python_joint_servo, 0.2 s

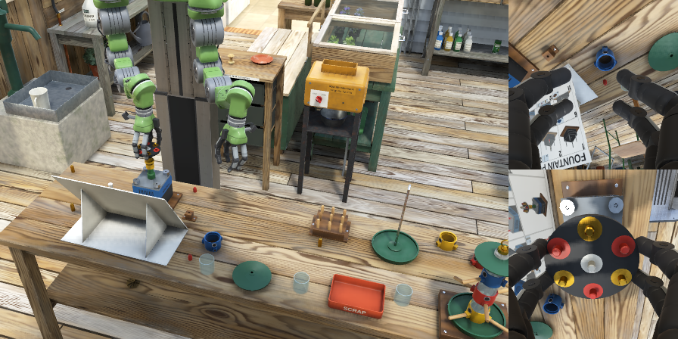R joints -39 -4 73 46 111 157 -28, 432 85 257, 1 -2 -100, -100 1 -1, 82, tips 19 -51 147, 18 47 147, -18 46 146, -18 -49 147. L joints 35 -4 81 43 129 152 -39, 488 422 296, 17 -12 -98, 58 81 0, 44, tips 18 30 146, 18 -30 147, -18 -29 146, -18 30 147. Torso joints 794. Base. Camera 1809 887 1270, -78 -22 -58, -28 96 1
right.servo_j([-0.688, -0.061, 1.280, 0.804, 1.935, 2.739, -0.495])
right.gripper.move(0.082)
right.move_thumb(0.019, -0.051, 0.147)
right.move_index(0.018, 0.047, 0.147)
right.move_middle(-0.018, 0.046, 0.146)
right.move_ring(-0.018, -0.049, 0.147)
left.servo_j([0.607, -0.077, 1.407, 0.748, 2.243, 2.657, -0.674])
left.gripper.move(0.044)
left.move_thumb(0.018, 0.030, 0.146)
left.move_index(0.018, -0.030, 0.147)
left.move_middle(-0.018, -0.029, 0.146)
left.move_ring(-0.018, 0.030, 0.147)
torso.move(0.794)
base.move(0.000, 0.000, 0.000)

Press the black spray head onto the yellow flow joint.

right.servo_j([-0.687, -0.059, 1.265, 0.810, 1.941, 2.731, -0.489])
right.gripper.move(0.067)
right.move_thumb(0.018, -0.046, 0.147)
right.move_index(0.019, 0.036, 0.147)
right.move_middle(-0.017, 0.034, 0.147)
right.move_ring(-0.017, -0.034, 0.147)
left.servo_j([0.605, -0.073, 1.404, 0.746, 2.243, 2.656, -0.673])
left.move_index(0.018, -0.030, 0.146)
left.move_ring(-0.018, 0.030, 0.146)
